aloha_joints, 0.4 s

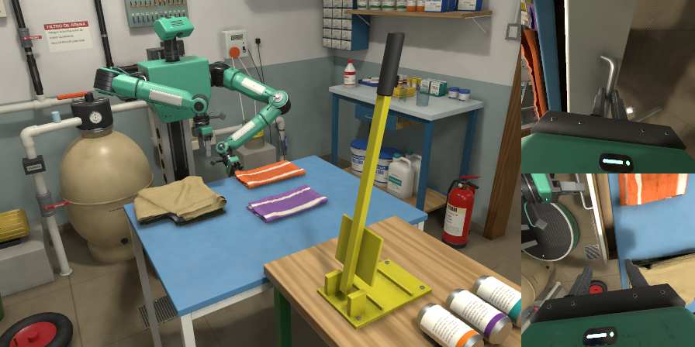R joints 109 24 -115 94 -74 72 -26, 606 -83 956, 0 0 -100, 100 0 0, 62. L joints 74 26 -126 113 -1 -82 32, 547 104 731, 83 -1 -56, -56 1 -83, 12. Torso joints 605. Base. Camera 2195 -672 1586, -80 43 -41, 49 87 -5
[1.285, 0.457, -2.207, 1.975, -0.018, -1.430, 0.554, 0.11, 1.896, 0.412, -2.011, 1.642, -1.285, 1.252, -0.447, 0.57, 0.605, 0.000, 0.000, 0.000]

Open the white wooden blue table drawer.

[1.199, 0.485, -2.187, 2.084, -0.088, -1.552, 0.517, 0.00, 1.897, 0.412, -2.011, 1.644, -1.286, 1.252, -0.445, 0.57, 0.605, 0.000, 0.000, 0.000]
